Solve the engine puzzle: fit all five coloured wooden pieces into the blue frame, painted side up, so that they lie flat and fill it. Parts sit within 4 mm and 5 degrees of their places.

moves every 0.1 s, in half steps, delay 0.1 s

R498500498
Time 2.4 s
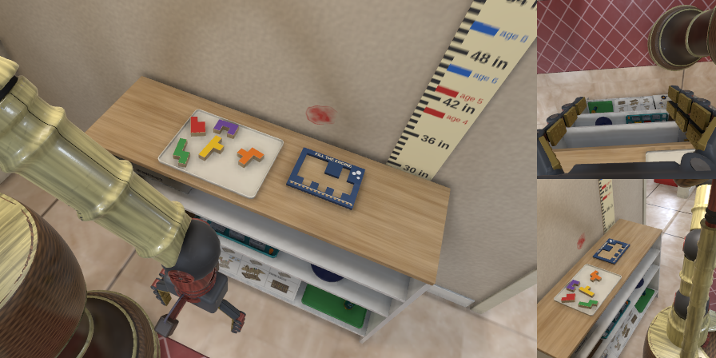C554 R486683304501600500409501541132e414539317

B502497500
B506490500
B512480500
B518470500
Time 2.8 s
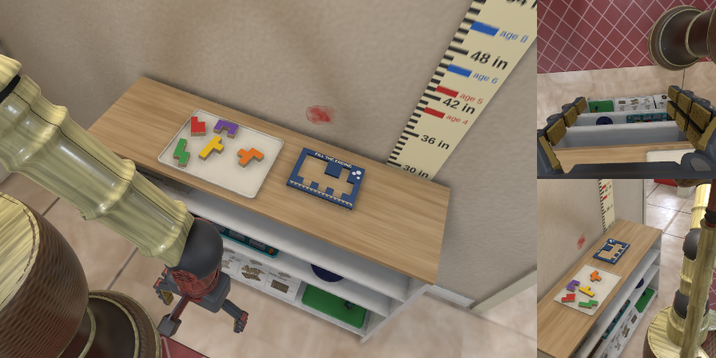C554 R490683305501600500409501541132e419539317

B524460500
R502504502 B529452500
B532446500
B534443500
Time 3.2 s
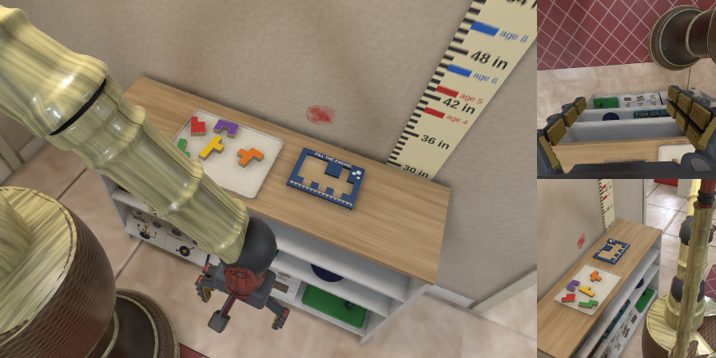C554 R509683307501600500409501541132e434539319

B536441500
B536440500
B535442500
B532447500
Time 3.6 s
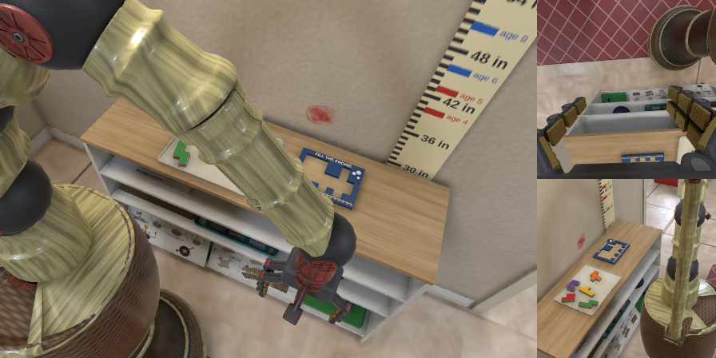C554 R540683311500600500409500541132e468539323

B528453500
B523460501
B517469500
B511479499
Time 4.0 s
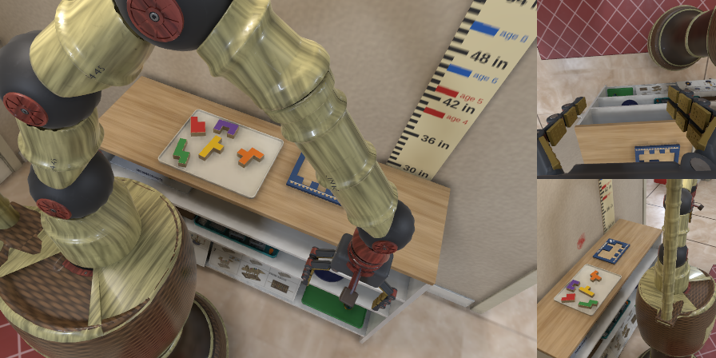C554 R558684317500600498408501540132e484539325

B506489499
hold
hold
hold
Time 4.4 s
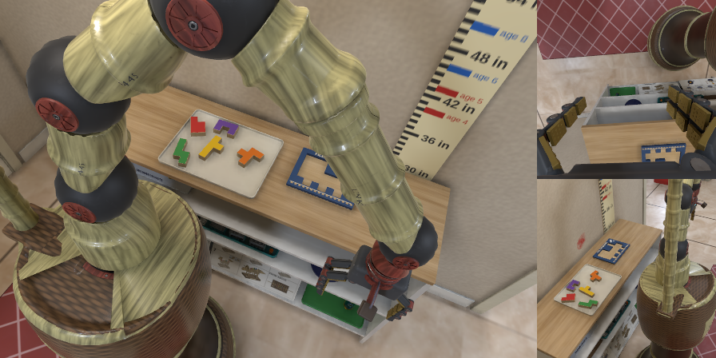C554 R562683313501600500409501541132e487537324

hold
hold
hold
hold
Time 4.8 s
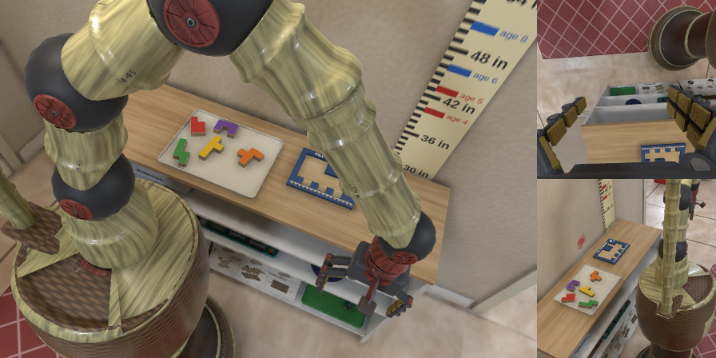C554 R563683314500600500409500540132e489538324

hold
hold
hold
R490504512500498500460
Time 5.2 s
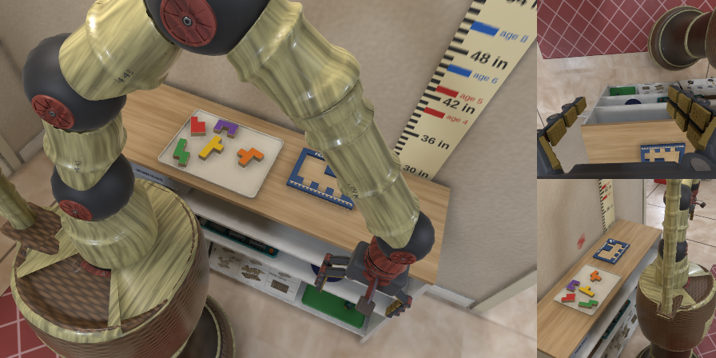C554 R562683314500600499409501541132e488538324

R478508528500498500460
R463512550500496500460
R453514566500494500500
R444518581502492500460
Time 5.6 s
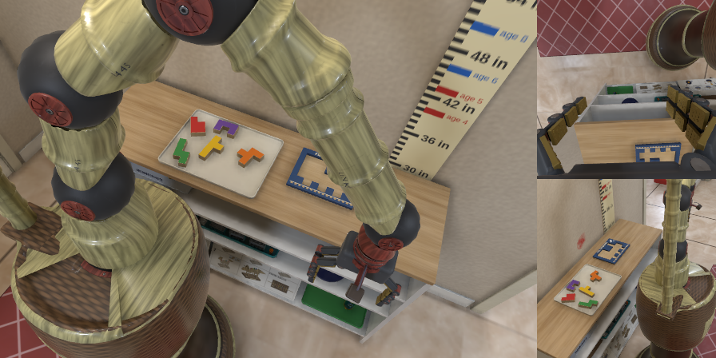C554 R558685321500600499408501539128e486537327

R439520590502490500460
R436524595502490500460
R436522595502490500460
R434522595502490502464
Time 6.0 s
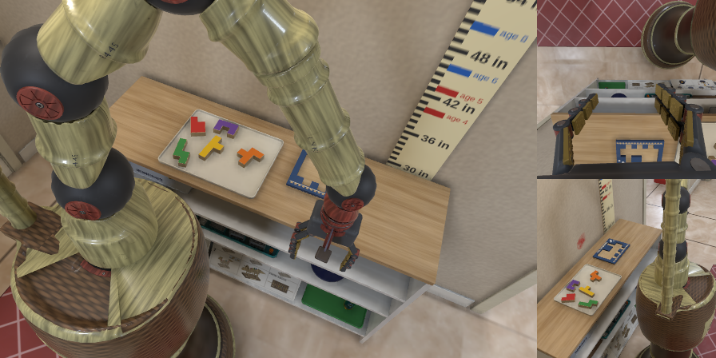C554 R544690343501600499405501532090e480534337

R436522597502490502500
R436522597502490502500
R436522597502490500500
R436522597504490499500
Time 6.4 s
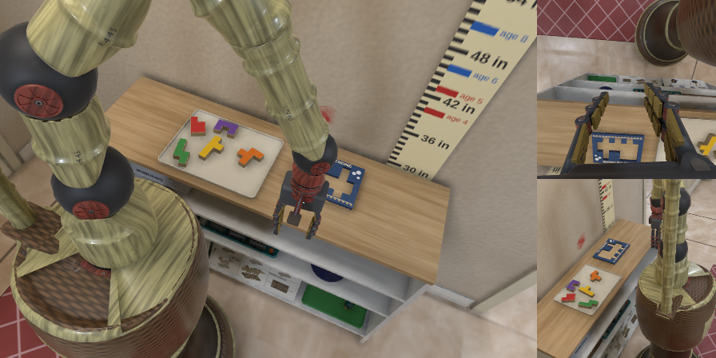C554 R531694363501600498403501525063e475534346

R436522597504490501500
R436522595504490501500
R438522596504490501500
R436522597502490502500
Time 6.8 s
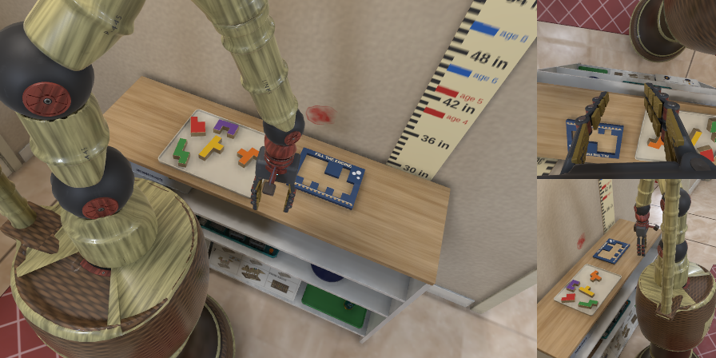C554 R520698381501600498402501519063e473535353

R436522597502490502500
R438522598504490501500
R438522598504490501500
R438522598504490501500
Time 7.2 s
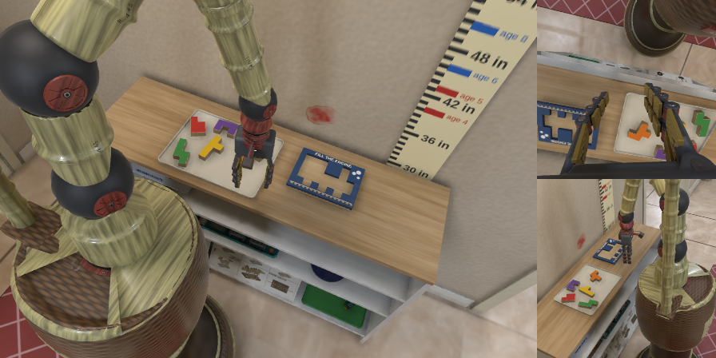C554 R505703404501600499401501512063e469538368

R436522599502490502500
R436522599502490502500
R438522598502490502500
R438522598504490501500
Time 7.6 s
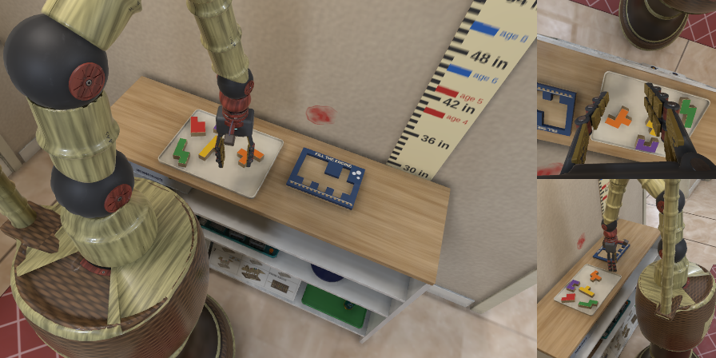C554 R492708425501600498400501505063e464542381

R438522600504490501500
R438522600502490502500
R438520600502490502500
R438522600502490502500
